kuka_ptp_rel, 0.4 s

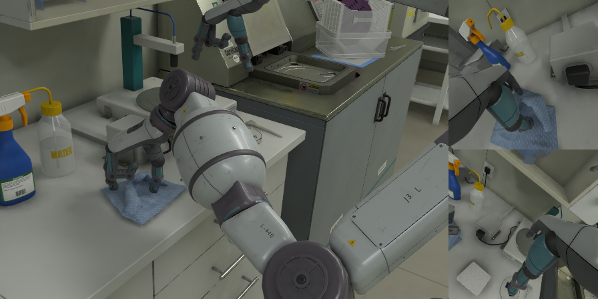R joints 117 29 -83 110 -122 90 -101, 712 37 234, 0 0 -100, 100 0 0, 85, tips 21 -14 152, 22 129 153, 8 55 93. L joints 59 44 -32 107 24 -93 57, 757 331 20, 0 0 -100, -89 -46 0, 42, tips 21 -15 153, 21 -101 155, 9 -54 93. Torso joints 472. Camera 166 1066 594, 40 -79 -46, -88 -48 5

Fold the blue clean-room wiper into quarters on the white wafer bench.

R: GRIP(85.3)
L: PTP_REL {A1 -0.01, A2 0.07, A3 0.17, A4 0.32, A5 -0.53, A6 -0.60, A7 0.78}
L: GRIP(48.3)
L: SET_thumb({thumb_x 0.1, thumb_y 3.6, thumb_z 0.0})
L: SET_index({index_x 0.5, index_y -3.8, index_z -0.8})
